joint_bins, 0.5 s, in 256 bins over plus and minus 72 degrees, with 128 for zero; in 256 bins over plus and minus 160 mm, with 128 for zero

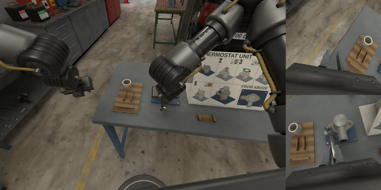R joints 119 8 -123 132 -73 -23 41, 499 -151 1000, 56 -10 -82, -17 -98 1, 12. L joints 124 23 -125 127 -66 -18 18, 540 217 1039, 54 9 -84, 16 -99 0, 23. Torso joints 737. Base. Head -7 48. Camera 129 -8 1431, 66 -8 -74, -12 -99 0

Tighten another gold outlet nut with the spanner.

126 127 127 127 128 126 129 1 128 128 128 128 128 128 128 52 128 128 128 128 128 128
